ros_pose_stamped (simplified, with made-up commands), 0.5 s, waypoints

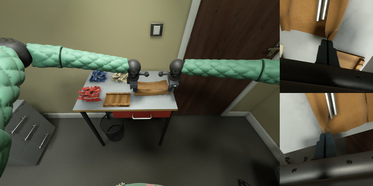R 730 -214 849, 14 0 -99, 99 0 14, 2. L 726 37 850, 13 0 -99, -99 -1 -13, 2. Base. Head 0 46. Camera 145 -2 1425, 69 0 -72, 0 -100 0
right_pose: {position: {x: 0.7298, y: -0.2144, z: 0.8495}, orientation: {x: 0.705, y: 0.706, z: 0.049, w: 0.048}}
right_gripper: {position: 0.0017}
left_pose: {position: {x: 0.7264, y: 0.0365, z: 0.8500}, orientation: {x: -0.707, y: 0.704, z: -0.047, w: 0.048}}
left_gripper: {position: 0.0020}
base: {forward: 0.0000, left: 0.0000, turn_left: 0.000}
head: {pan: -0.001, tilt: 0.800}

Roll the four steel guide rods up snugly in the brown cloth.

right_pose: {position: {x: 0.7100, y: -0.2160, z: 0.8426}, orientation: {x: 0.700, y: 0.700, z: 0.102, w: 0.100}}
right_gripper: {position: 0.0000}
left_pose: {position: {x: 0.7031, y: 0.0370, z: 0.8432}, orientation: {x: -0.699, y: 0.700, z: -0.104, w: 0.102}}
left_gripper: {position: 0.0000}
base: {forward: 0.0000, left: 0.0001, turn_left: 0.000}
